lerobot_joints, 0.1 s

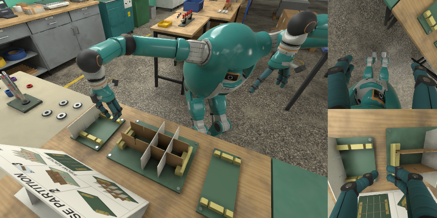R joints -45 79 80 83 101 -100 -69, 244 -685 131, 6 7 -100, 70 71 10, 17, tips 0 -18 146, 12 17 147, -12 17 146. L joints 139 37 -69 101 -64 97 8, 367 -55 223, 0 0 -100, 0 -100 0, 126, tips 0 75 145, 12 -74 147, -12 -74 147. Torso joints 365. Base. Camera 744 -642 602, -69 25 -68, 33 94 2
{"right_j1.pos": -45.4, "right_j2.pos": 79.2, "right_j3.pos": 80.2, "right_j4.pos": 82.9, "right_j5.pos": 100.6, "right_j6.pos": -99.7, "right_j7.pos": -69.1, "right_grip.pos": 14, "right_thumb_x.pos": 0.0, "right_thumb_y.pos": -17.6, "right_thumb_z.pos": 145.7, "right_index_x.pos": 11.5, "right_index_y.pos": 16.6, "right_index_z.pos": 146.7, "right_middle_x.pos": -11.5, "right_middle_y.pos": 16.5, "right_middle_z.pos": 146.5, "left_j1.pos": 139.3, "left_j2.pos": 37.0, "left_j3.pos": -69.1, "left_j4.pos": 101.2, "left_j5.pos": -64.2, "left_j6.pos": 96.7, "left_j7.pos": 8.4, "left_grip.pos": 100, "left_thumb_x.pos": 0.0, "left_thumb_y.pos": 75.1, "left_thumb_z.pos": 145.4, "left_index_x.pos": 11.5, "left_index_y.pos": -74.0, "left_index_z.pos": 146.6, "left_middle_x.pos": -11.5, "left_middle_y.pos": -74.0, "left_middle_z.pos": 146.6, "t1.pos": 365.4, "forward.pos": 0.0, "left.pos": 0.0, "turn_left.pos": 0.0}

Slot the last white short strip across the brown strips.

{"right_j1.pos": -45.5, "right_j2.pos": 77.5, "right_j3.pos": 80.0, "right_j4.pos": 76.0, "right_j5.pos": 98.3, "right_j6.pos": -100.9, "right_j7.pos": -77.9, "right_grip.pos": 14, "right_thumb_x.pos": 0.0, "right_thumb_y.pos": -17.3, "right_thumb_z.pos": 145.8, "right_index_x.pos": 11.5, "right_index_y.pos": 16.7, "right_index_z.pos": 146.6, "right_middle_x.pos": -11.5, "right_middle_y.pos": 16.1, "right_middle_z.pos": 146.4, "left_j1.pos": 139.4, "left_j2.pos": 36.9, "left_j3.pos": -69.1, "left_j4.pos": 101.2, "left_j5.pos": -64.2, "left_j6.pos": 96.7, "left_j7.pos": 8.4, "left_grip.pos": 100, "left_thumb_x.pos": 0.0, "left_thumb_y.pos": 75.1, "left_thumb_z.pos": 145.4, "left_index_x.pos": 11.5, "left_index_y.pos": -74.0, "left_index_z.pos": 146.6, "left_middle_x.pos": -11.5, "left_middle_y.pos": -74.0, "left_middle_z.pos": 146.6, "t1.pos": 365.4, "forward.pos": 0.0, "left.pos": 0.0, "turn_left.pos": 0.0}
